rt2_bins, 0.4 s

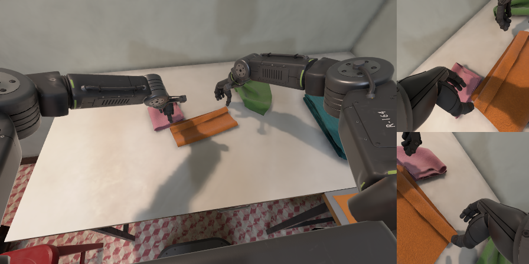R 647 -194 861, -18 -3 -98, 88 44 -17, 40, tips 13 13 104, 18 66 105, 3 66 105, -11 65 102, -24 66 92. L 589 24 869, -18 -7 -98, -98 6 17, 36, tips 13 -15 104, 17 -64 105, 3 -63 105, -10 -61 102, -23 -64 92. Base. Head -9 54. Camera 127 -12 1398, 57 -9 -81, -15 -99 0

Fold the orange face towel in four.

0 126 126 142 128 110 146 127 128 128 128 128 128 128 128 128 128 128 128 128 128 128 128 127 141 145 125 112 123 140 128 128 128 128 128 128 128 128 128 128 128 128 128 128 128 128 128 128 128 128
